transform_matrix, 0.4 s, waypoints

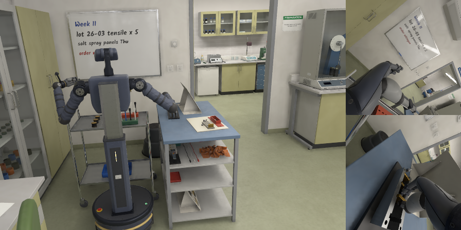R 476 -549 907, -4 -41 -91, 99 -17 3, 4, tips 16 36 125, 25 53 126, 6 55 125, -10 43 56, -22 42 51. L 508 327 1280, 36 -93 8, -93 -35 4, 96, tips 15 12 123, 21 -106 124, 4 -106 125, -13 -107 122, -28 -104 102. Base. Camera -1978 -177 1661, 94 -14 -31, -16 -99 -4
right matrix: 0.163 0.986 -0.042 0.476 0.895 -0.166 -0.413 -0.549 -0.415 0.029 -0.910 0.907; gripper: 0.004; thumb: 0.016 0.036 0.125; index: 0.025 0.053 0.126; middle: 0.006 0.055 0.125; ring: -0.010 0.043 0.056; little: -0.022 0.042 0.051
left matrix: 0.012 -0.935 0.355 0.508 0.093 -0.353 -0.931 0.327 0.996 0.044 0.082 1.280; gripper: 0.096; thumb: 0.015 0.012 0.123; index: 0.021 -0.106 0.124; middle: 0.004 -0.106 0.125; ring: -0.013 -0.107 0.122; little: -0.028 -0.104 0.102
base: 0.000 0.000 0.000

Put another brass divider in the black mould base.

right matrix: 0.163 0.986 -0.042 0.476 0.895 -0.166 -0.414 -0.548 -0.415 0.030 -0.909 0.898; gripper: 0.000; thumb: 0.019 0.049 0.121; index: 0.022 0.045 0.123; middle: 0.006 0.051 0.122; ring: -0.010 0.042 0.057
left matrix: 0.012 -0.935 0.355 0.508 0.093 -0.353 -0.931 0.327 0.996 0.044 0.082 1.279
